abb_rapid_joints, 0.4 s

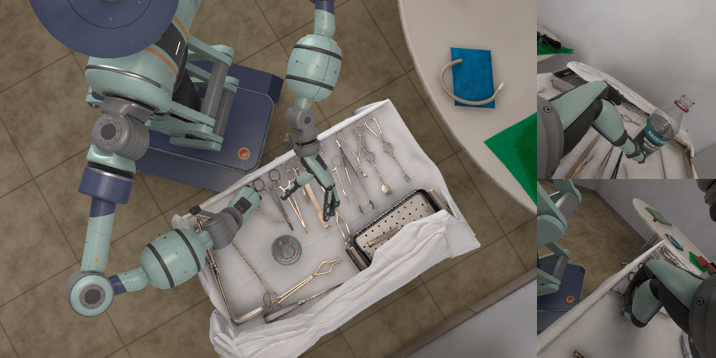R joints 105 90 -131 133 89 -36 -29, 339 -282 -1, 0 0 -100, 45 89 0, 0, tips 17 40 105, 19 52 107, 7 44 68, -10 40 60. L joints 90 6 -101 97 26 -32 142, 500 -264 164, -15 -85 -51, -98 18 0, 96, tips 15 12 123, 21 -104 125, 4 -106 125, -12 -106 121. Torso joints 320. Camera 421 -332 1525, -2 8 -100, 97 26 0
T_ROB_R: MoveAbsJ [104.6,90.5,-130.7,132.8,89.3,-36.4,-29.3], vmax, fine, tool0;
T_ROB_R: g_MoveTo 0.0;
T_ROB_R: Set_thumb [16.8,40.3,105.1];
T_ROB_R: Set_index [19.2,52.0,107.2];
T_ROB_R: Set_middle [6.6,43.5,67.8];
T_ROB_R: Set_ring [-9.9,40.4,59.7];
T_ROB_L: MoveAbsJ [89.9,6.4,-100.9,96.6,25.5,-32.5,142.2], vmax, fine, tool0;
T_ROB_L: g_MoveTo 96.0;
T_ROB_L: Set_thumb [15.1,12.0,123.0];
T_ROB_L: Set_index [20.7,-103.7,124.9];
T_ROB_L: Set_middle [4.3,-106.2,124.9];
T_ROB_L: Set_ring [-12.2,-106.2,121.3];
Set_torso [320.0];

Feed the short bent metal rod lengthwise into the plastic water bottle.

T_ROB_R: MoveAbsJ [106.8,93.4,-126.9,135.6,91.4,-42.0,-28.3], vmax, fine, tool0;
T_ROB_R: Set_thumb [19.9,55.4,95.9];
T_ROB_R: Set_index [22.3,37.1,97.0];
T_ROB_R: Set_middle [6.6,44.0,65.7];
T_ROB_R: Set_ring [-9.9,40.8,58.6];
T_ROB_L: Set_thumb [15.0,12.1,123.4];
T_ROB_L: Set_index [20.9,-105.6,124.2];
T_ROB_L: Set_middle [4.3,-105.8,125.1];
T_ROB_L: Set_ring [-12.2,-106.5,121.3];
